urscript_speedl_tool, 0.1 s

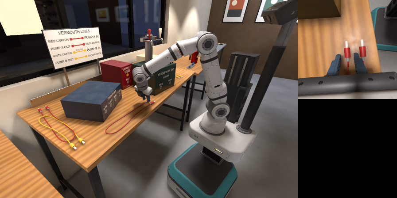R -17 476 841, 17 91 37, 79 10 -60, 30. Base. Camera 507, 0 49 87, 100 0 0

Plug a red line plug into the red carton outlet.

speedl(in_tool([0.006, -0.004, 0.026, 0.00, 0.00, 0.00]), a=5)
rq_move(185)
set_base([0.000, 0.000, 0.00])
